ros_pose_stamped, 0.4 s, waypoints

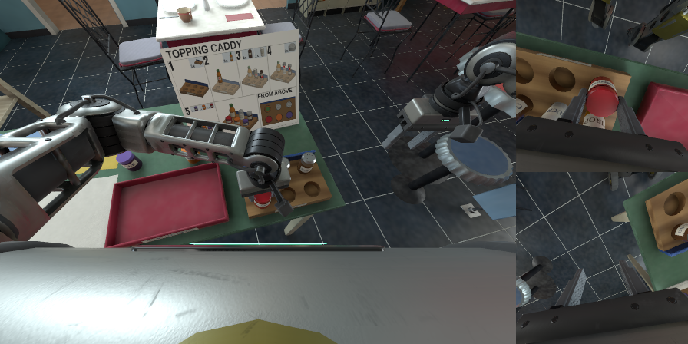R 378 -370 172, 0 0 -100, 0 100 0, 58. L 272 -12 82, 0 0 -100, -23 97 0, 49. Base. Head 0 62. Camera 104 0 530, 47 0 -88, 0 -100 0
right_pose: {position: {x: 0.3784, y: -0.3696, z: 0.1720}, orientation: {x: 0.000, y: 1.000, z: 0.000, w: 0.001}}
right_gripper: {position: 0.0577}
left_pose: {position: {x: 0.2716, y: -0.0122, z: 0.0825}, orientation: {x: -0.117, y: 0.993, z: -0.002, w: 0.001}}
left_gripper: {position: 0.0492}
base: {forward: 0.0000, left: 0.0000, turn_left: 0.000}
head: {pan: 0.000, tilt: 1.081}

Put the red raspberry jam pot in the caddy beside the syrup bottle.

left_pose: {position: {x: 0.2719, y: -0.0121, z: 0.0733}, orientation: {x: -0.117, y: 0.993, z: -0.002, w: 0.001}}
left_gripper: {position: 0.0433}
base: {forward: -0.0001, left: 0.0001, turn_left: 0.000}
